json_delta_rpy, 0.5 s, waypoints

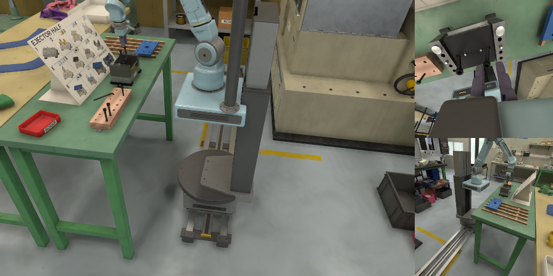R 491 -57 992, 0 -13 -99, 0 -99 13, 20. Base. Camera -92 1323 1597, 8 -77 -63, -99 -14 4

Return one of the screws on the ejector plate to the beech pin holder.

{"arm": {"position": {"x": -1.7, "y": 40.2, "z": 14.0}, "rotation": {"roll": 5.2, "pitch": -0.1, "yaw": 0.3}, "grip": 0.83}, "base": {"forward": 0.0, "left": -0.5, "turn_left": 0.0}}
